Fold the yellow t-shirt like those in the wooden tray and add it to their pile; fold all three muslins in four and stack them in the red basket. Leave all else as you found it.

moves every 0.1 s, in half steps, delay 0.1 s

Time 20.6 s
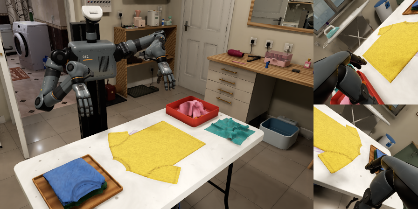C525 R412638532500600500548500412096t517487622i529606624m506607625r482607621e338652573 L516622587500600499452501587096t517513622i529394623m506393625r482393621e510571700

hold
B504500504
B516500513
B531501527
R506504494 L506506494 B544502539
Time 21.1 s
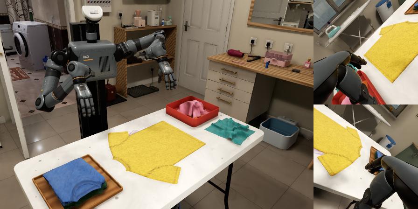C525 R416638529500600499550499413096t517487622i529606624m506607625r482607621e340652570 L519621587501600499450501586096t517513622i529394623m506393625r482393621e511571699

B553502546
L504502500 B557502548
B556503548
B550502544
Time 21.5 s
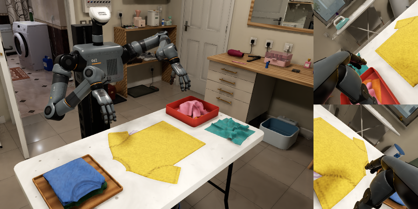C525 R446639514500600500561500421096t517487622i529606624m506607625r482607621e363652546 L541622585500600500438501579096t517513622i529394623m506393625r482393621e515572696

B541501533
B527501520
B511500510
L492496502
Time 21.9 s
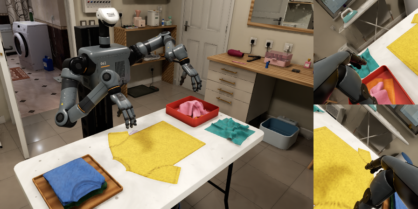C525 R468639506499600500568501427096t517487622i529606623m506607625r482607621e384652528 L555622586500600500431500572096t517513622i529394623m506393625r482393621e520572694

hold
hold
R502502496 L504502498
hold
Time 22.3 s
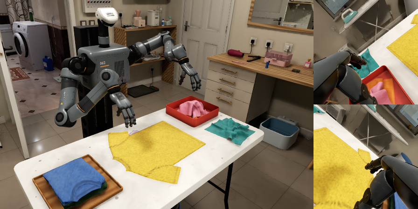C525 R467638507500600500568500427096t517487622i529606623m506607625r482607621e385652528 L554622586501600500431501573096t517513622i529394623m506393625r482393621e520571694

hold
hold
hold
hold
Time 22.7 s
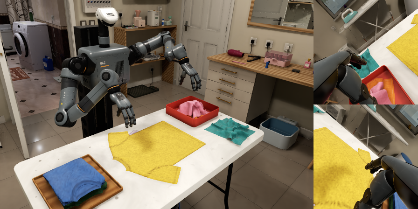C525 R466638507500600500568500427096t517487622i529606623m506607625r482607621e385652528 L554622586501600500431501573096t517513622i529394623m506393625r482393621e520572694

hold
Lm500507500r500502500
Lm500533495r502520501
Li500501500m500555474r504551488
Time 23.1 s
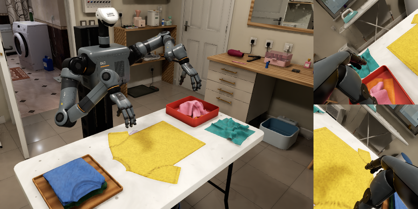C525 R467638507500600500568500427096t517487622i529606623m506607625r482607621e385652528 L554622586501600500431501573096t517513622i529394623m506397625r482395621e520572694

Lm500552458r505562459
Lm500529461r503544450
hold
Lm500503491
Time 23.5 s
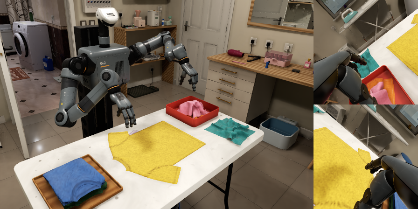C525 R467638507500600500568500427096t517487622i529606623m506607625r482607621e385652528 L554622586501600500431501573071t517513622i529395624m506455583r487460578e520572694

Lm500501494r500501494
Lr500499495
Rm500493500r500499500
Rm500467495r502480501
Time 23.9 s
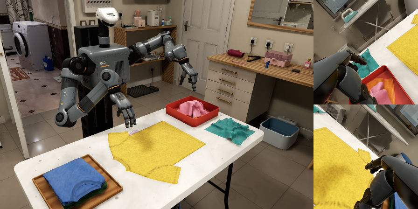C525 R467638507500600500568500427096t517487622i529606623m506607625r482607621e385652528 L554622586501600500431501573071t517513622i529395624m506456575r487460568e520572694

Rm500445474r504448488
Ri500499500m500448458r505437458
Rm500471461r503457448
Rr501485460
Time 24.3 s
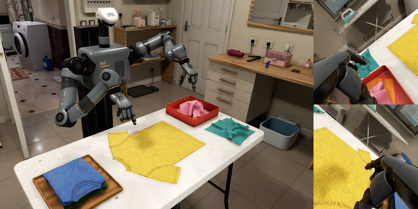C525 R467638507500600500568500427073t517487622i529605624m506548592r487545596e385652528 L554622586501600500431501573071t517513622i529395624m506456575r487460567e520572694

Rm500497491
Rm500499494r500500495
R498500502500498500500t500502501i500498501r500500498 L496500498500502500500t500498501i500502501
R492504510500486500500 L480506492500514500500
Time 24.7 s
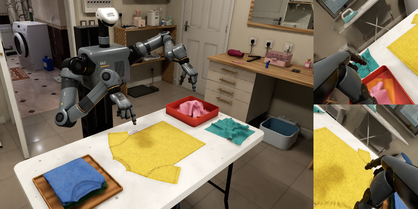C525 R467638507500600500568500427071t517487622i529605624m506543576r487540568e385652528 L554622586501600500431501573071t517513622i529395624m506456575r487460567e520572694

R486510518500472500500i500496502 L464514481500528500500i500504502
R482512522500466500500t500503501e489528548 L456516479500534500500t500497501
R482512522500464500500t500508502i500494502r500500499e538556599 L456516477500536500500t500492502i500506502
R484512520500466500500t500519504i499485503m500500498r500500497e576560629 L458520479500536500500t500481504i499515503m500500498r500500498
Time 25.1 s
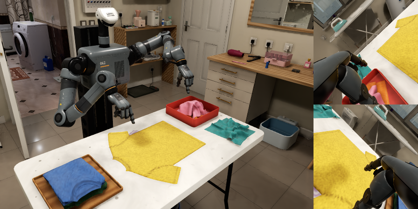C525 R463640511500600500582500442065t517490623i528600626m506544575r487540567e381655533 L546624582501600500447500585065t517510623i528400625m506456575r487460567e520571694

R484514520500466500500t500506500i500498499m500501500r500500499e586542627 L460522481500534502500t500494500i500502499m500499500r500501500
R484516520500466500500m500500501r500500501e580520611 L462522481500534502500m500500501r500500501
R484516520500466500500t500496498i501505498m500500501e569506591 L462522479500534500500t500504498i501495498m500500501r500500501
R488516516498466502500t500500499i500499499e547498561 L462524479498534500500t500500499i500501499
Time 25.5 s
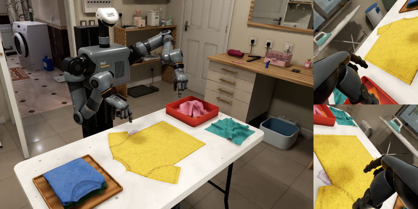C525 R460644515501600500594499465054t517499624i528595625m506544575r487540566e397664559 L538629578500600500471500596054t517501624i528405625m506456575r487460567e521569691

R492512510498478502500t500507501i500493501m500500499r500500499e522496528 L466524483498532502500t500493501i500507501m500500499r500500499
R498504504500492502500t501519501i499481501m500500497r500500497e506498506 L480514490500520502500t500481501i498519501m500500497r500500497
Rt500502500i500499500m500500501r500499500 L494504496500508500500t500498500i500501500m500500501r500500499
Rt500508500i499492500m500500499r500500499 Lt500492500i499508500m500500499r500500499
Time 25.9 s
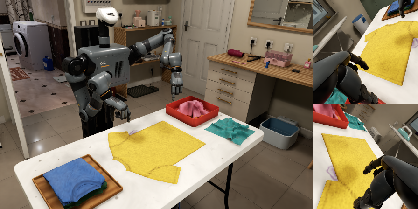C525 R459646517500600500597500478038t517510625i527584626m506544573r487540565e403664568 L532633575500600500490500599038t517490625i527416626m506456573r487460565e523566687

Rt499489499i501509499m500500502r500500502 Lt500511499i501491499m500500502r500500502
R500498500 L500498502t500508499
R500490500m500500501e500490500 L500488500m500500501e500490500
R500474500e498474500 L500472500e500472500
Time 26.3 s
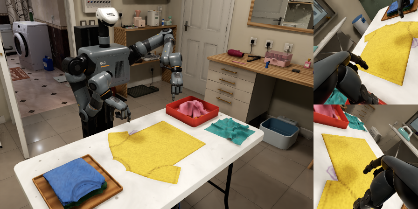C525 R459645517500600500597500478049t517502624i528590625m506544575r487540567e404664567 L532633575500600500490500599048t517498624i528410625m506456575r487460567e523566687

R500460500e500460500 L500460500e500460500
R498456500e500458500 L498458500e500456500
R498464500e498462502 L500466500e500462498
R500482500e496478502 L500480500e500478500
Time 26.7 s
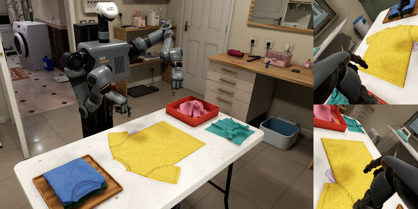C525 R459637517500600500597500478052t516500624i528592625m506544575r487540567e404656567 L532624575500600499490501600051t517499623i528408625m506456575r487460567e523559687

hold
hold
hold
hold
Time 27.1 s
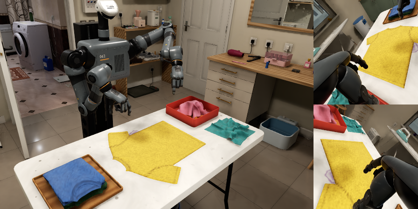C525 R459636517500600500597500478052t516500624i528592625m506544575r487540567e403654567 L532623575500600500490500599051t517500623i528408625m506456575r487460567e523556687

hold
R502500498498496500500
R504502496496490500500e486502488
R508506496492484498500e470504478
R512510496488476498500e458504469
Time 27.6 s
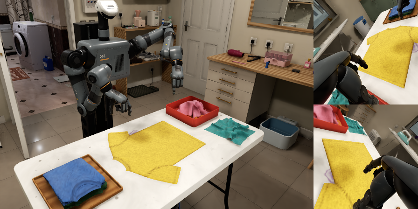C525 R459636516500600498598500482052t516500624i528592625m506544575r487540567e402654566 L532623575500600500490500599051t517500623i528408625m506456575r487460567e523556687

R514514498486468500500e449502459
R514520502486462500500e437498451
R512526506488458500500e427492445
R506532512490454502500e421484441
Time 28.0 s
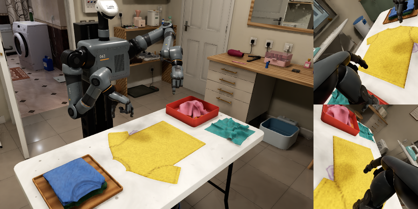C525 R463639516502599487600499507052t516500624i528592625m506544575r487540567e391654557 L532623575500600500490500599051t517500623i528408625m506456575r487460567e523556687

R500536518494452502500e417476441
R494540522500454502500e417468441
R486542526504456504500e417458441
R478542528508460506500e421450445
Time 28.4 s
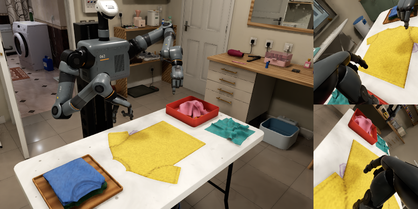C525 R462647520504599485591502540052t516500624i528592625m506544575r487540567e374649544 L532623575500600500490500599051t517500623i528408625m506456575r487460567e523557687

R472538528510466506500e429446451
R468534525512470506500e437446457
R468528523514476504500e447448463
R470522520514482504500e456454471
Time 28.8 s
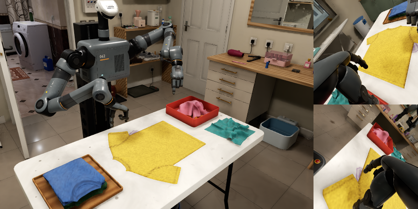C525 R456655525503600492578503562052t516500624i528592625m506544575r487540567e359638533 L532623575500600500490500599051t517500623i528408625m506456575r487460567e523556687

R474518514512488504500e468460478
R482512510508492504500e478470486
R490506506504496502500e488484492
Re496494496
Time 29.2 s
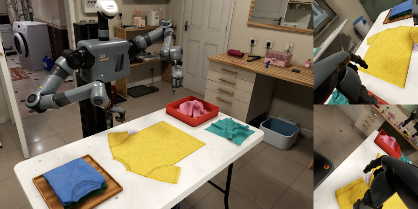C525 R451658528500600499573500568052t516500624i528592625m506544575r487540567e352629528 L532623575500600500490500599051t517500623i528408625m506456575r487460567e523556687

R500500500502500500500
R500498500
hold
hold
hold
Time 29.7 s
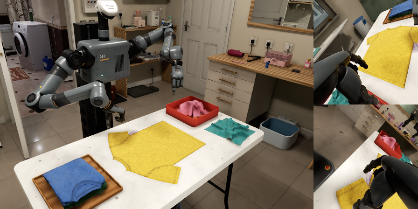C525 R451658529500600500573500568052t516500624i528592625m506544575r487540567e351629528 L532623575500600500490500599051t517500623i528408625m506456575r487460567e523557687

L502500500
L508500504500500498500
L520502514500498496500
L532504524502498496500
L542506531502498494500
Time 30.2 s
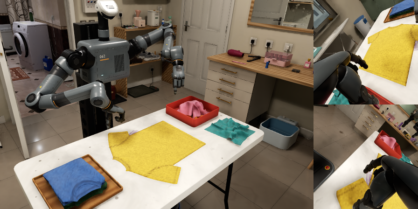C525 R451658529500600500573500568052t516500624i528592625m506544575r487540567e351629528 L535623577502600500489500599051t517500623i528408625m506456575r487460567e522558688

L547512537502498494500e494538530
L547520541504500496500e496554532
L541526539502504496500e496564528
L531538534504508498500e498572524
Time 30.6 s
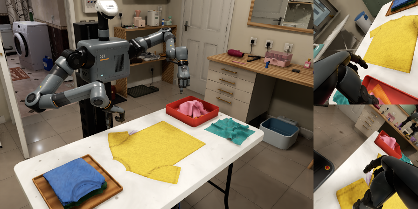C525 R451658529500600500573500568052t516500624i528592625m506544575r487540567e351629528 L545627585505600502489499599051t517500623i528408625m506456575r487460567e521565694

L518546524504514502500e504580510
Re500504500 L502554508502522506500e508586500
L484560492500528506500e510594488
L466560473500534506500e516590472
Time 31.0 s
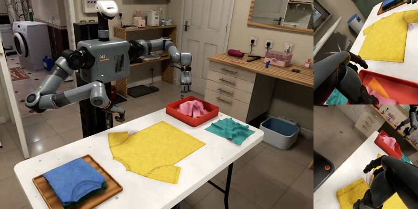C525 R451658529500600500573500568052t516500624i528592625m506544575r487540567e351629528 L547637589503600503502497600051t517500623i528408625m506456575r487460567e521582697

L449560459500542508500e521586458
L435554449500546506500e523582446
L427546441498548504500e523572438
L423538441496550504500e521560434
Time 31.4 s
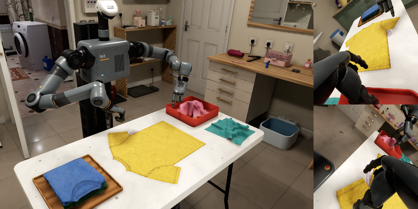C525 R451658529500600500573500568052t516500624i528592625m506544575r487540567e351629528 L535650580500600503533498594051t517500623i528408625m506456575r487460567e526601689

L423528447496548502500
L427522453498544500500
L439516463498538500500
L450512471498530500500
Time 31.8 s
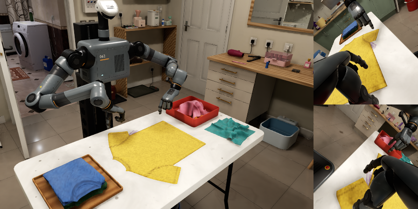C525 R451658529500600500573500568052t516500624i528592625m506544575r487540567e351629528 L520656568499600501563499577051t517500623i528408625m506456575r487460567e530612674

L466506481498520498500
L484502492498510498500
L494500498
hold
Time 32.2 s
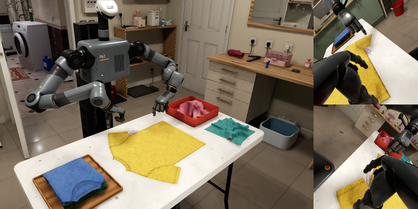C525 R451658529500600500573500568052t516500624i528592625m506544575r487540567e351629528 L513657565501600500573499568051t517500623i528408625m506456575r487460567e531615668

hold
R500508500t501504500i500497500 L500508500t500495500i500503500
R500514500i500496500 L500516500t500494500i500504500
R500516500t500504500 L500520500
R500518500t500504500i500496500 L500520500t500495500i500504500
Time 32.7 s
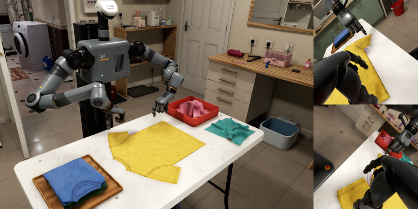C525 R451660529500600500573500568048t517503624i527589625m506544575r487540567e351629528 L513659565500600500573500568046t517496623i527411625m506456575r487460567e531616668

R500518500t500504500i500496500 L500520502t500495500i500504500
R500518500t500506500i500496500 L500518502i500504500
R500516500t500503500i500496500 L500518500t500496500i500504500
R500516500t500505500i500496500 L500518500t500497500i500504500
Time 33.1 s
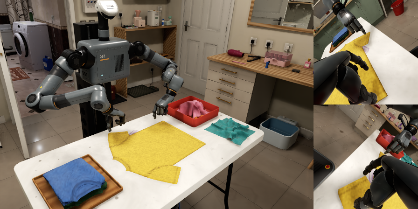C525 R451664529500600500573500568041t517507624i527585625m506544575r487540567e351630529 L513663565500600500573500569039t517491623i527415625m506456575r487460567e530617668

R500518500t500502500i500496500 L500520500t500497500i500504500
R500518500t500505500i500495500 L500520500i500505500
R500516500t500508500i500495500 L500518500t500497500i500505500
R500514500t500502500i500495500 L500516500i500505500
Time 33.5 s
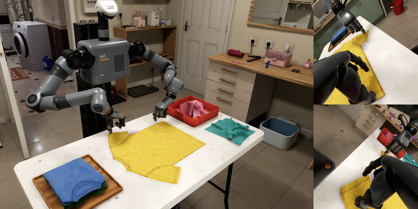C525 R451668529500600500573500568034t517511624i527580625m506544575r487540567e351630530 L513667565500600500573500569033t517487623i527420625m506456575r487460567e529619668

R500510500t500502500i500496500 L500510500t500497500i500504500
Rt500498500i500499500 L500504500t500496500
Rt500508499i499491498m500500499r500500499 Lt499500500i500502499
Rt500501500i500499500m500500499r500500499 Lt500493499i499508498m500500499r500500499
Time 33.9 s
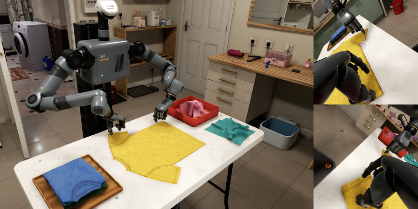C525 R451670528500600500573500568028t517515624i526575625m506544575r487540567e350631531 L513670565500600500573500568027t517484623i526425625m506456575r487460567e528620668

Rt500504499i500496499 Lt500498500i500500499m500499500r500500499
R500504502t500499500i501504501m500500501r500500501 L498504500t501495500i500504500m500500499
R500510502m500500501r500500501 L498510500t500501500i501496501m500500501r500500501
R500512500 L498512502t500501500r500500501
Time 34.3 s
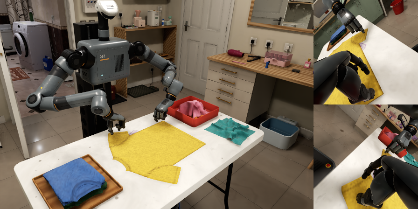C525 R451670529500600500573500568022t517519623i526571624m506544574r487540566e350631531 L513670565500600500573500568022t517480623i526429624m506456575r487460566e528620668

R500512500i500501500 L498512502
R500512502 L496512500
R502512502 L496512500
hold
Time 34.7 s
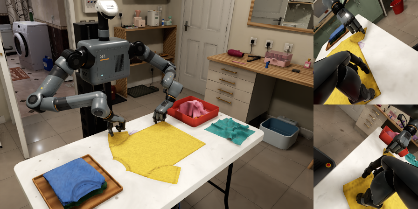C525 R451673529500600500573500568025t517518623i526574625m506544575r487540567e350631531 L513673565500600500573500569023t517481623i526426625m506456575r487460567e528621668

R500502500
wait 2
Rt500501500
Lt500501501
L500502500
R500504500 L500504500
R500506500t500503500i500498500 L500506500t500498500i500502500
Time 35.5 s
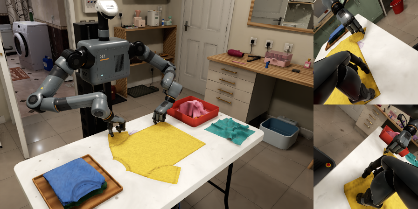C525 R451673529500600500573500568024t517519623i526574625m506544575r487540567e351631531 L513673565501600500573500569024t517481624i526426625m506456575r487460567e527621668

R500506500t500510499i499490498m500500499r500500499 Lt500490499i499508499m500500498r500500499
Rt501520496i498480495m500500497r500500497 Lt501480496i498518496m500500497r500500497
Rt502527493i498474492 L500506500500500502500t502474493i498522493
Rt502517496i499485496m500500497r500500497 L500506500t502485496i499513496m500500497r500500497
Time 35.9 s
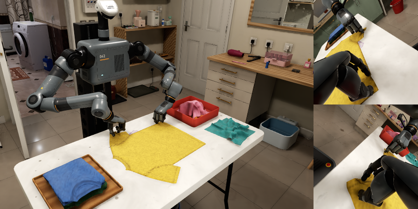C525 R451674529500600500573500568004t517531621i525560622m506544573r487540565e351631532 L513674565501600500573499569005t517469622i525438623m506456573r487460565e527621668

Rt501504500i500498500m500500497r500500497 Lt501497500i500502501m500500497r500500497
Rt500499501i500502502m500500497r500500497 Lt500503502i500497502m500500497r500500497
Rt500498501i500502502 Lt500504502i501496502m500500498
Rt500495502i501505502m500499500r500500501 Lt499506502i500495502m500501500r500500501
